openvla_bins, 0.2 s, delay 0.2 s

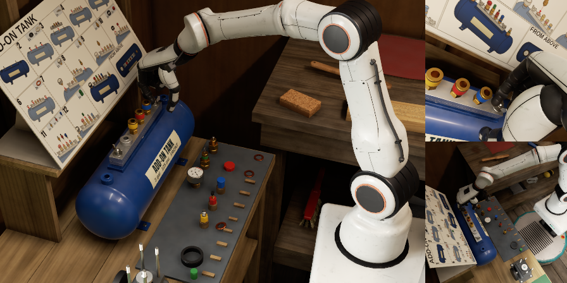R -145 -109 1757, 0 77 63, -83 -36 44, 26, tips 21 31 176, 23 94 177, 9 62 105, -14 57 93, -31 55 84. Base. Camera 1263, 1 -78 -63

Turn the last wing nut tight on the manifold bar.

132 123 135 127 128 126 59 128 128 128 128 131 128 128 128 128 128 128 128 128 128 128 128 128 128
